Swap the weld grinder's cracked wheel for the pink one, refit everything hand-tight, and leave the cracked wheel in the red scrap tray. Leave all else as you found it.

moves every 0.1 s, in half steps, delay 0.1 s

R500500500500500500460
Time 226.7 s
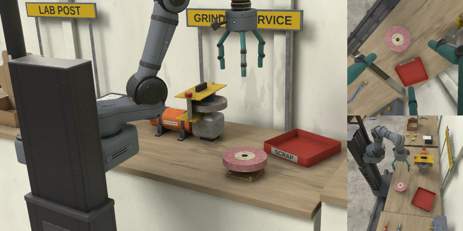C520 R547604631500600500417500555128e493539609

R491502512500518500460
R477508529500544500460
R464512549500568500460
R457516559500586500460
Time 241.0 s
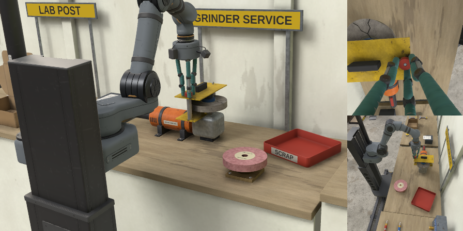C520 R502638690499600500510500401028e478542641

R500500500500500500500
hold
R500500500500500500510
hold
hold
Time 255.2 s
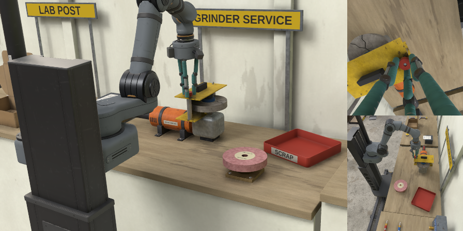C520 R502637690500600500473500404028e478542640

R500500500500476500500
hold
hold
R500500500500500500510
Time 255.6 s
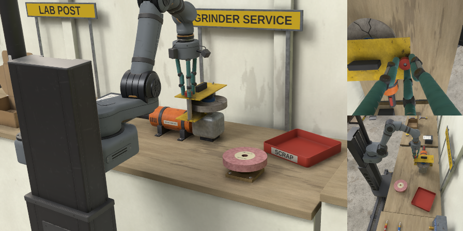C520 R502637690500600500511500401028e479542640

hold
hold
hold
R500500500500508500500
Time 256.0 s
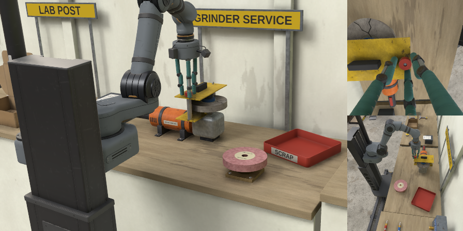C520 R502637690500600500511500401038e479542640

R500500500500544500500
R500500500500582500500
R500500500500602500500
R500500500500606500500
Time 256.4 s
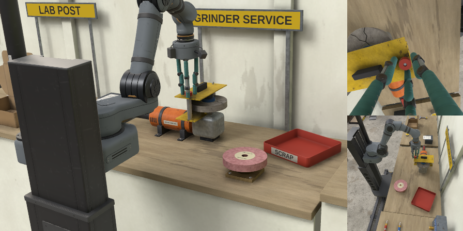C520 R502637690500600500480500402038e478542641

R500500500500606500500
R500500500500604500500
R500500500500604500500
R500500500500604500500
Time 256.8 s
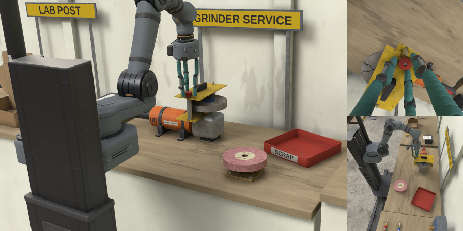C520 R502637690500600500422500438038e476541642

R500500500500604500500
R500500500500606500500
R500500500500606500500
R500500500500606500500
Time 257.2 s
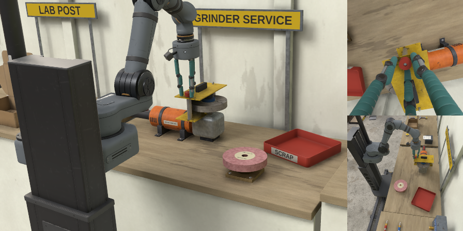C520 R502637690500600500402500520038e474541643

R500500500500606500500
R500500500500606500500
R500500500500604500500
R500500500500604500500
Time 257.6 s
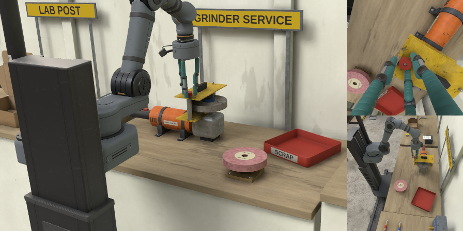C520 R502637690500600500446500584038e472540644

R500500500500604500500
R501500502500604500500
R501500502500606500500
R500500500500604500500
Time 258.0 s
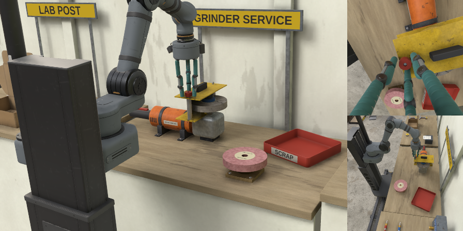C520 R502637690500600500521500598038e470541646

R499500498500604500500
R500500500500604500500
R500500500500606500500
R500500500500598500500
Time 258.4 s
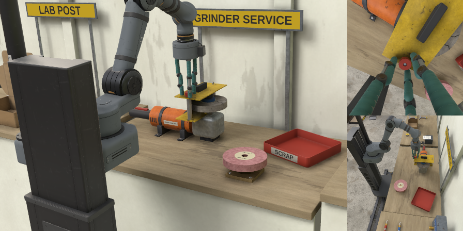C520 R502637690500600500578500563038e468541648

R500500500500560500500
R500500500499522498500
hold
R500500500500500500500
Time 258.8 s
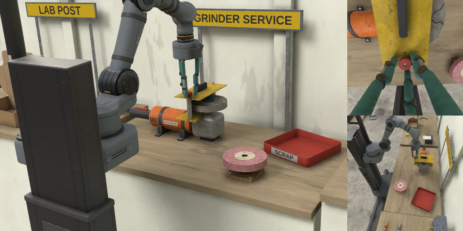C520 R502637690500600500599500511038e466541649

hold
R500500500500500500486
hold
hold
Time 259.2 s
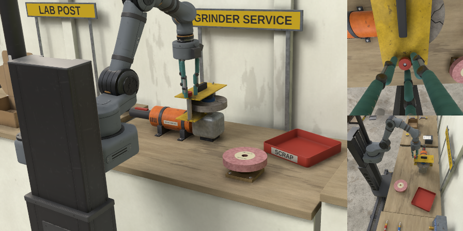C520 R502637690500600500599500510038e466541649

hold
hold
hold
R500500500500492500495
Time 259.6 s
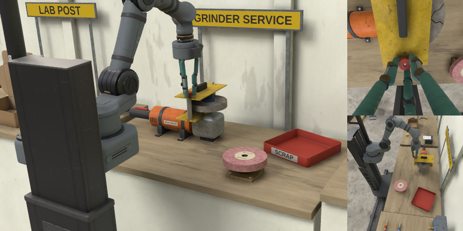C520 R502637690500600500599500510028e466541649

R500500500500456500500
R500500500500418500500
R500500500500398500500
R500500500500394500500
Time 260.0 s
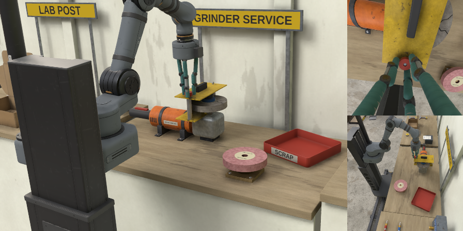C520 R502637690500600500591500541028e467541648

R500500500500394500500
R500500500500396500500
R500500500500394500500
R500500500499394498500
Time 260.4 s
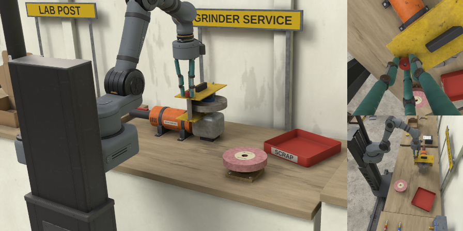C520 R502637690500600500536500593028e469541646

R500500500499396498500
R500500500500396500500
R500500500500394500500
R500500500500394500500
